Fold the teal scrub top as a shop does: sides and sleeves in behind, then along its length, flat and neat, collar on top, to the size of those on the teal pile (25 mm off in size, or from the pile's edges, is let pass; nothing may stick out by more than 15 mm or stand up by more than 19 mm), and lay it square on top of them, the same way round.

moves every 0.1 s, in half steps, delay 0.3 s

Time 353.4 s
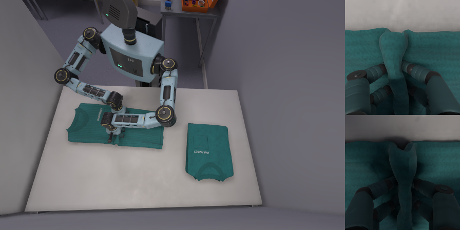C564 R437759366500600500600500493004t518491628i519511627m481514628r481493627e366702395 L434759334500600500400500507004t519501628i519481629m481487628r481506626e508683336

R501432502e499440498 L501432502e502440499
R501436502e499442498 L501436502e500442500
R501440502e500444500 L501440502e500446500
R499444503e500444500 L499442503e498446501
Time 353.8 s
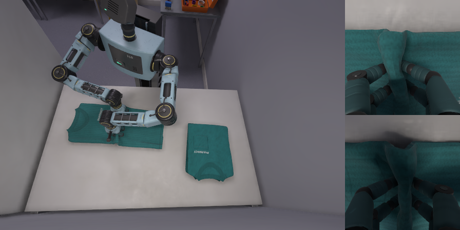C564 R437751366500600500600500493004t518491628i519511627m481514628r481493627e366693395 L434751334500600500400500507003t519500628i519481629m481487628r481506626e508674336

R499444503e500444500 L499442503e498446501
R499446503e500446500 L499446503e498446501
R501448502e500448500 L501448502e498448501
R501446502e500448500 L501446502e498448501
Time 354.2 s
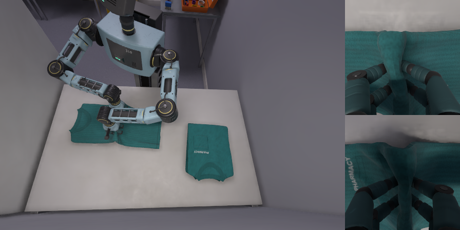C564 R437741366500600500600500493004t518491628i519511627m481514628r481493627e366684395 L434741334500600500400500507003t519500628i519481629m481487628r481506626e508665336

R501448502e500448500 L501448502e498448501
R501446502e500446500 L501446502e498448501
R500446504e500446500 L499446503e498448501
R499446503e500446500 L499446503e498448501
